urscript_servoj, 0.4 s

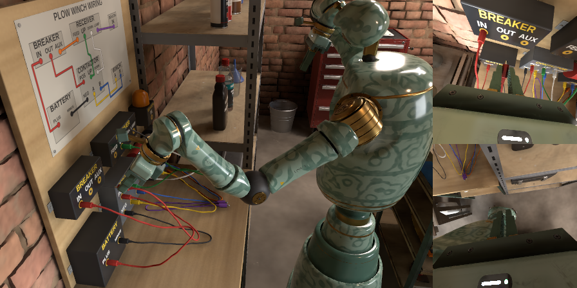R joints 131 36 -66 136 -98 118 -133, 264 -105 418, 32 12 -94, 35 -94 0, 6. L joints 54 29 27 87 59 -130 31, 554 577 278, 61 18 -77, 29 -96 0, 14. Torso joints 354. Base. Camera 64 1118 794, 35 -79 -50, -92 -40 0
servoj([2.2898, 0.6306, -1.1597, 2.3651, -1.7154, 2.0572, -2.3252]) # right
rq_move(241) # right
servoj([0.9383, 0.5013, 0.4730, 1.5239, 1.0303, -2.2749, 0.5424]) # left
rq_move(223) # left
set_torso([0.354])
set_base([0.000, 0.000, 0.0000])

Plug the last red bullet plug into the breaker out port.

servoj([2.2903, 0.6296, -1.1591, 2.3648, -1.7145, 2.0578, -2.3245]) # right
rq_move(236) # right
servoj([1.0226, 0.5857, 0.3722, 1.2526, 0.9398, -1.9925, 0.3628]) # left
rq_move(254) # left
set_base([0.000, 0.000, -0.0001])
